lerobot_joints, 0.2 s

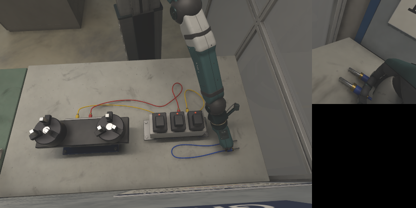R joints -11 105 31 4 24, 763 163 3, 4 26 -97, 99 -14 1, 0, tips 17 38 109, 21 43 99, 6 45 63. Torso joints 890. Base. Camera 829 -185 844, -38 11 -92, 31 95 -1
{"j1.pos": -10.9, "j2.pos": 105.2, "j3.pos": 30.9, "j4.pos": 4.0, "j5.pos": 23.9, "grip.pos": 0, "thumb_x.pos": 17.1, "thumb_y.pos": 38.1, "thumb_z.pos": 109.1, "index_x.pos": 21.4, "index_y.pos": 43.3, "index_z.pos": 99.4, "middle_x.pos": 6.1, "middle_y.pos": 44.7, "middle_z.pos": 62.8, "t1.pos": 889.5, "forward.pos": 0.0, "left.pos": 0.0, "turn_left.pos": 0.0}

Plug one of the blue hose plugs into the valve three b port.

{"j1.pos": -10.9, "j2.pos": 105.9, "j3.pos": 29.7, "j4.pos": 4.6, "j5.pos": 23.9, "grip.pos": 0, "thumb_x.pos": 19.1, "thumb_y.pos": 54.1, "thumb_z.pos": 99.1, "index_x.pos": 21.4, "index_y.pos": 40.3, "index_z.pos": 102.3, "middle_x.pos": 6.1, "middle_y.pos": 44.7, "middle_z.pos": 64.8, "t1.pos": 889.4, "forward.pos": 0.0, "left.pos": 0.0, "turn_left.pos": 0.0}
